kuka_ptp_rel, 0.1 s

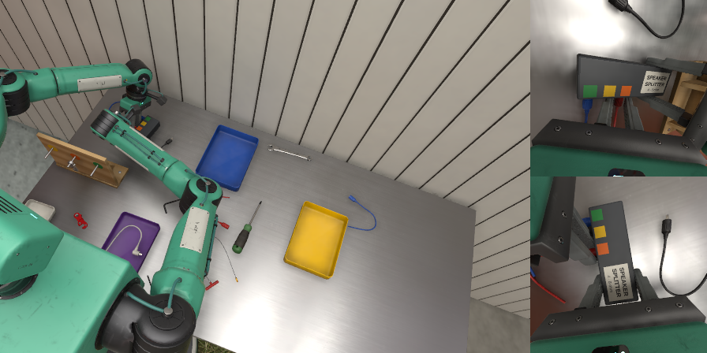R joints 62 -12 -84 67 39 -87 -97, 590 204 870, 36 -3 -93, -9 -100 -1, 52. L joints 78 28 -98 61 -80 92 -62, 647 239 874, -41 1 -91, -91 8 40, 19. Torso joints 701. Base. Camera 54 -354 2016, 47 7 -88, 38 -92 13

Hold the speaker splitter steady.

R: PTP_REL {A1 0.04, A2 0.06, A3 0.10, A4 0.11, A5 0.01, A6 -0.16, A7 0.21}
R: GRIP(73.6)
L: PTP_REL {A1 0.16, A2 -0.04, A3 0.05, A4 -0.13, A5 0.06, A6 0.20, A7 -0.08}
L: GRIP(22.6)
